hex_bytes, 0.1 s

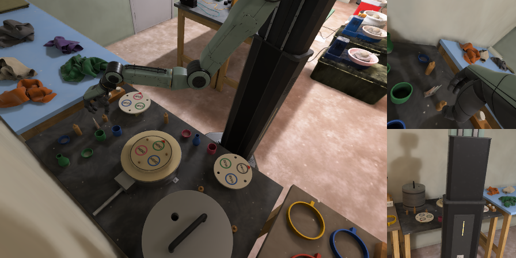R -406 740 689, 0 100 0, -99 0 15, 42, tips 20 25 148, 30 86 150, 8 87 149, -13 48 79. Base. Camera 816, 6 78 63, 100 -8 0

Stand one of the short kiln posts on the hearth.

8217E985A800800800A7B8007E680080D81A80080082680D800800800800800800
